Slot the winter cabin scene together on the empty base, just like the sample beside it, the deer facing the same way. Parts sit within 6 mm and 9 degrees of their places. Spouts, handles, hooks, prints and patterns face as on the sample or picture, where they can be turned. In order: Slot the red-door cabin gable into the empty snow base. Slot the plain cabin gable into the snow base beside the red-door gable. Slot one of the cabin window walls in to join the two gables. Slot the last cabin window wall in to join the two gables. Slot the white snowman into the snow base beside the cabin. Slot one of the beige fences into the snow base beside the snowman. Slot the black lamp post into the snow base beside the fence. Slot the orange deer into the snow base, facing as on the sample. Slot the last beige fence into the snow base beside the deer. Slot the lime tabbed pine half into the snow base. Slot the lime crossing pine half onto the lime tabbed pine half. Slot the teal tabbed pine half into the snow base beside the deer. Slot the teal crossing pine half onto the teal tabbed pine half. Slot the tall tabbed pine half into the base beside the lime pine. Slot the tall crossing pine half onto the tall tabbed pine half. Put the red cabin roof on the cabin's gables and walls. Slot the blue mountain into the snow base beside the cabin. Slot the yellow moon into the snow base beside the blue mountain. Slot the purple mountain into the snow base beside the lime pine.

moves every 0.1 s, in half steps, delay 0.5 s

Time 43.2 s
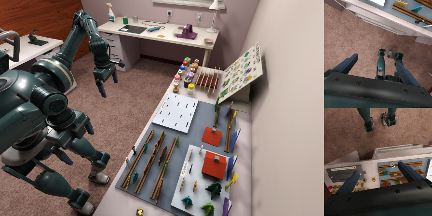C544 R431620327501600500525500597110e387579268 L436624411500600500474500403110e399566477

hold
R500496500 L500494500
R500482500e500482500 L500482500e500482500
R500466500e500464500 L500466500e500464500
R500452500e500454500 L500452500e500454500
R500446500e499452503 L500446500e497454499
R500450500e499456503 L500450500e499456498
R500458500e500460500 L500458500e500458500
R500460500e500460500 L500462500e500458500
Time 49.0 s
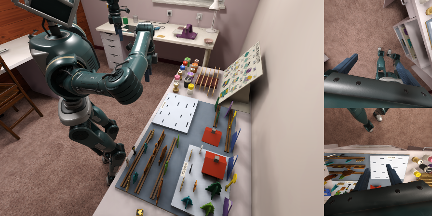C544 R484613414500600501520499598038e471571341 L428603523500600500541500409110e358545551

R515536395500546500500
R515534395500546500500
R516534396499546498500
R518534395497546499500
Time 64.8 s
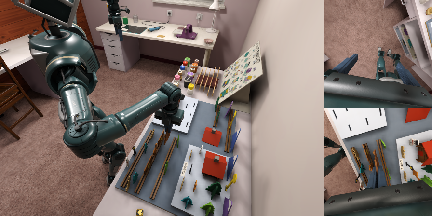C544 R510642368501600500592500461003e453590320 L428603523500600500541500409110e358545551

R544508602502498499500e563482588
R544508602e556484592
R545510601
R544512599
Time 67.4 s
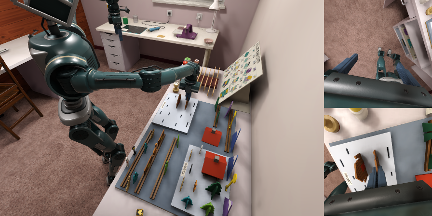C544 R540664438501600501593500464003e489591385 L428603523500600500541500409110e358544551

R501502497500500500516
hold
R501500497
hold
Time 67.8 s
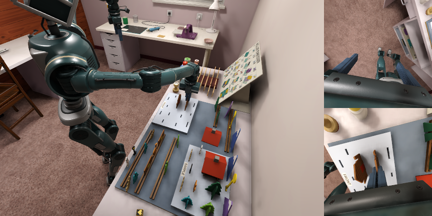C544 R540664438501600501593500464003e489591385 L428603523500600500541500409110e358545551

hold
R500500500
hold
hold
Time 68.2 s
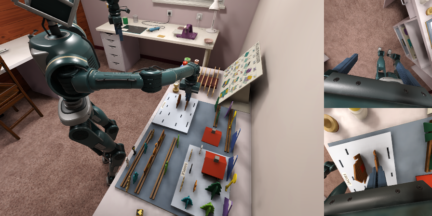C544 R540664438501600501593500464003e489591385 L428603523500600500541500409110e358545551

hold
hold
R500482500
R500462500
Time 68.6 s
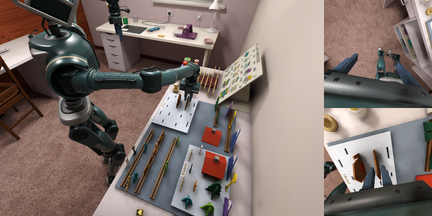C544 R540664437501600501593500464019e489591384 L428603523500600500541500409110e358545551

R498454497
R493460488
R479476466e493474450
R464490445e490478426
R452500426e482484405
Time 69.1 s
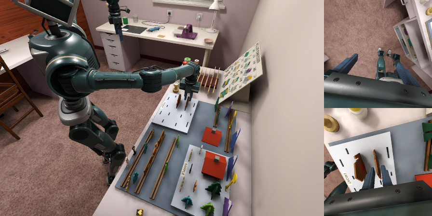C544 R540660438501600501593499464019e489589384 L428603523500600500541500409110e358544551

R447504417e476486402
R442506413
R441506412
R442506413
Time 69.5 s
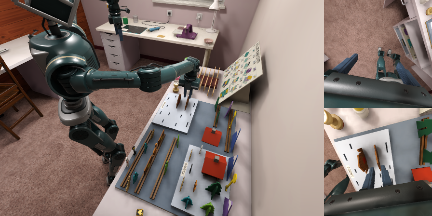C544 R536654431501600501593499464019e488584374 L428603523500600500541500409110e358545551

R441508412
R442506413
R442508413
R444512412
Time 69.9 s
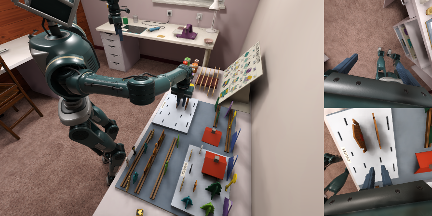C544 R524655413502600501593499464019e481583353 L428603523500600500541500409110e358545551

R445516414
R449528421
R457538433
R472540458
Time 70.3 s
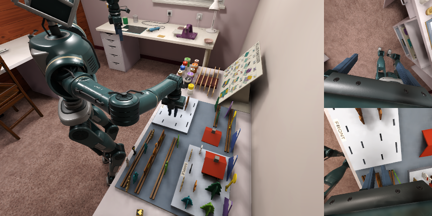C544 R512657395502600501593499464019e469586334 L428603523500600500541500409110e358545551

R487534480
R496522493
hold
hold
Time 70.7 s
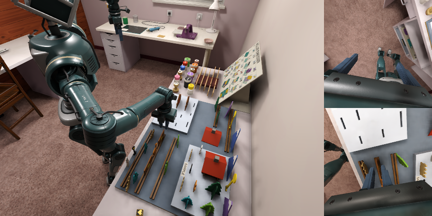C544 R501663378501600501593499464019e454591321 L428603523500600500541500409110e358545551

hold
hold
R501516502500502500500
R503532501
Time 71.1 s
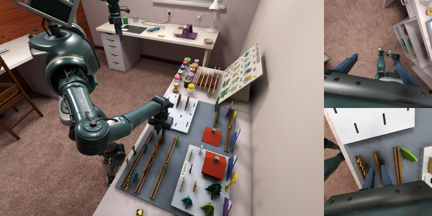C544 R499668375501600501593499464019e453592320 L428603523500600500541500409110e358545551

R502536499
R502528499
R500516500
hold
hold
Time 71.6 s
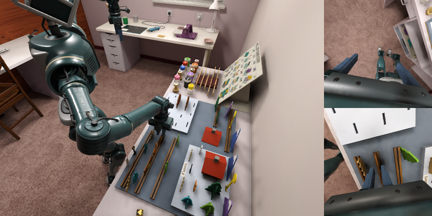C544 R500671376501600501593499464019e454592320 L428603523500600500541500409110e358545551

R500498500499500498481
hold
R500500500500500500500
hold
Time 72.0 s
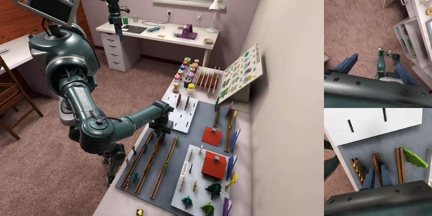C544 R500675375501600501593499464019e455593321 L428603523500600500541500409110e358545551

hold
hold
hold
hold
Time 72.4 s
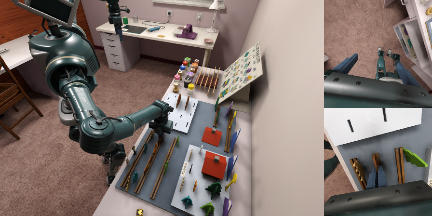C544 R500674375502600500593499464003e455593321 L428603523500600500541500409110e358545551

R498502501
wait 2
R498484501
R499466503
R506458513500508500500
R513464525500516500500
R526468547500528500500
R536466567500540500500
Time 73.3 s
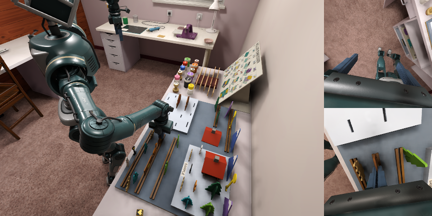C544 R500674375502600500593498464003e454593321 L428603523500600500541500409110e358545551

R541462583500550500500
R544460588500554500500
R544462588502556499500e564474574
R545462590502556499500e557474575
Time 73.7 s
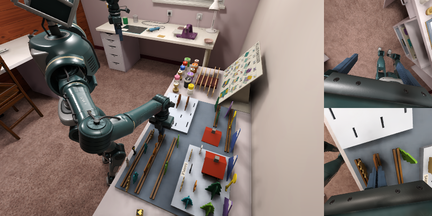C544 R501666379501600500590499456003e458591323 L428603523500600500541500409110e358545551

R547460588502554499500e551472579
R545460590501554502500
R545460590501556502500
R544462588502556499500
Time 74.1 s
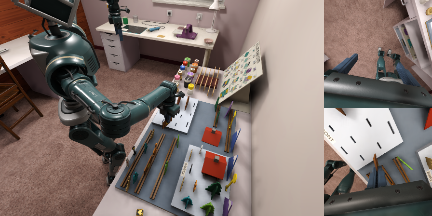C544 R510658396501600500569499427003e472586337 L428603523500600500541500409110e358545551

R544464588502556499500
R546466591502556499500
R546474591500556500500
R544488588500554500500
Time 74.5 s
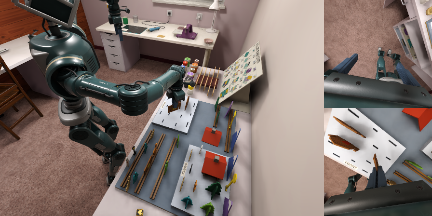C544 R520650415500600501534501406003e482581355 L428603523500600500541500409110e358545551

R537510571500544500500
R527532552500532500500
R517554527502518499500
R506564510
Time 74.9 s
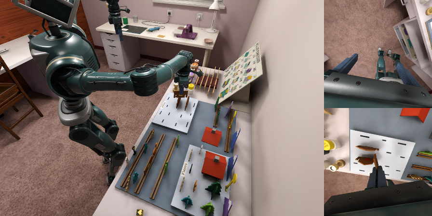C544 R529642434500600502494502400003e487579375 L428603523500600500541500409110e358545551

R502556499
R499538498499500498500
R499520498
hold
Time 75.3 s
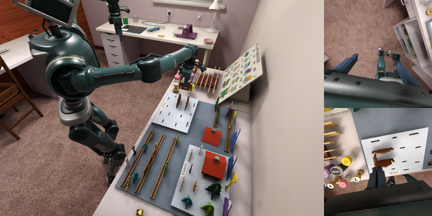C544 R536646448500600501465501406003e488584391 L428603523500600500541500409110e358545551

hold
hold
hold
hold
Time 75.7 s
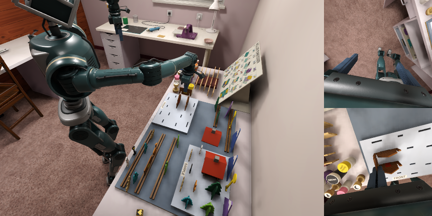C544 R536656449501600501464502407003e489588391 L428603523500600500541500409110e358545551

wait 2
R501504502
R502510503498500501500
R501518502
R500520500
R500522500
R500520500
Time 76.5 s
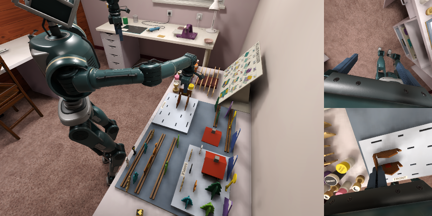C544 R537657449501600501464502407003e489588391 L428603523500600500541500409110e358545551

R500518500
R502516499
R502514499
R500514500
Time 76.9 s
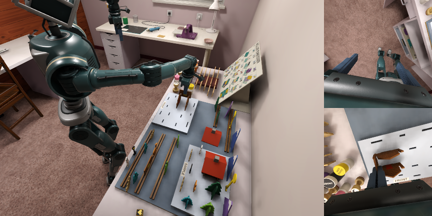C544 R537660449500600501464501407003e489590393 L428603523500600500541500409110e358545551

hold
hold
hold
R500500500
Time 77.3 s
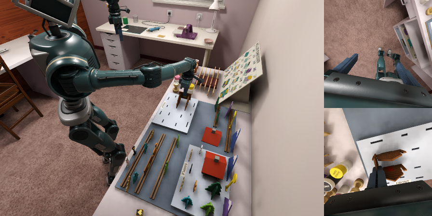C544 R537664449500600501464501407003e489592393 L428603523500600500541500409110e358545551

R500502500
R500510500
R499518498
R499524498
R500526500
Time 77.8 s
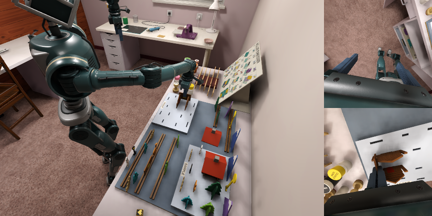C544 R537665449500600500464501407003e489593394 L428603523500600500541500409110e358545551

R500526500
R500524500
R500526500
hold
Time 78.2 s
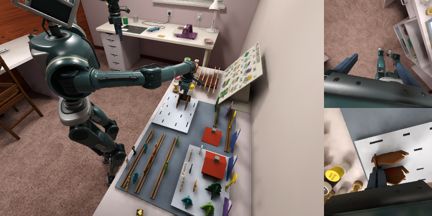C544 R537668449500600501464501407003e489594394 L428603523500600500541500409110e358545551

hold
R499528498501500502500
hold
R499526498
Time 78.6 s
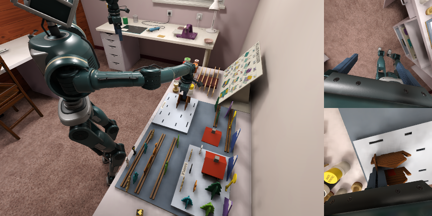C544 R537669449501600501464501407003e488595395 L428603523500600500541500409110e358545551

R499516498
R499506498498500501517
R499502498
hold
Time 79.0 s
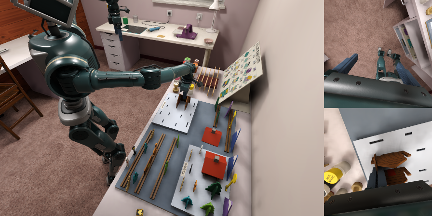C544 R537669449501600501464502407003e489596394 L428603523500600500541500409110e358545551

hold
hold
hold
hold
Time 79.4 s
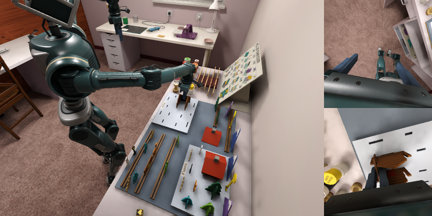C544 R537670449500600500464500407018e489595394 L429603523500600500541500409110e358545551

hold
hold
hold
hold
